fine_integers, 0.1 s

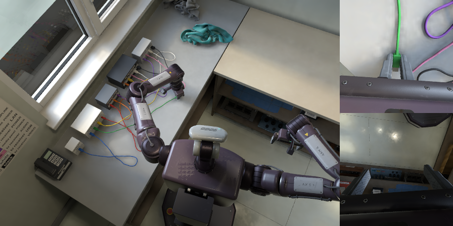R 329 -336 233, 0 0 -100, 0 100 0, 110. L 557 293 13, 0 1 -100, 72 70 1, 14. Base. Camera -222 -42 1561, 38 20 -90, 30 -95 -8
32898,-33610,23304,0,-31389,-9,11000,55734,29282,1337,12266,28922,102,1401,0,0,0

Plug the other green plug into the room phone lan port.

32910,-33612,23299,-1,-31387,2,11000,55720,29294,1849,12257,28907,106,0,0,-5,-2
